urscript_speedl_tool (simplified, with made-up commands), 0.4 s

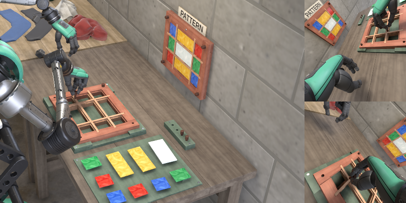R -229 1076 1607, 0 100 -1, 60 0 80, 2, tips 15 38 124, 24 51 125, 6 58 125, -10 43 56, -22 41 51. L -295 1043 1856, 0 100 0, -96 0 29, 26, tips 15 -26 125, 24 -67 126, 7 -67 125, -10 -40 66, -22 -39 59. Base. Camera 1159, 4 57 82, 100 -7 0

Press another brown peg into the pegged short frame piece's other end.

right: speedl(in_tool([0.171, -0.060, 0.020, 0.00, 0.01, -0.19]), a=5)
right: rq_move(255)
right: set_thumb([-0.002, -0.008, 0.003])
right: set_index([0.001, 0.003, 0.001])
right: set_middle([0.000, 0.000, 0.000])
right: set_ring([0.000, 0.000, 0.000])
right: set_little([-0.001, 0.002, 0.000])
left: speedl(in_tool([0.000, 0.000, 0.000, 0.00, 0.00, 0.00]), a=5)
left: rq_move(185)
left: set_thumb([0.000, 0.000, 0.000])
left: set_index([0.000, 0.000, 0.000])
left: set_middle([0.000, 0.000, 0.000])
left: set_ring([0.000, 0.000, 0.000])
left: set_little([0.000, 0.000, 0.000])
set_base([0.000, 0.000, 0.000])
